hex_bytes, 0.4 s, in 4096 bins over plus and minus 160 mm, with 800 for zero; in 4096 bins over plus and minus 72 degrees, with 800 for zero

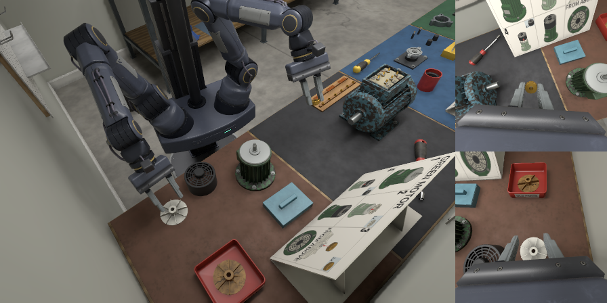R -224 687 380, 37 83 -42, -75 0 -67, 52. L 210 570 635, 26 85 -46, -95 15 -26, 25. Base. Camera 795, -7 78 62, 100 9 0

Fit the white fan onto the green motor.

5287F883E8047DE80387A7FD8017FC800800800D8F800800800
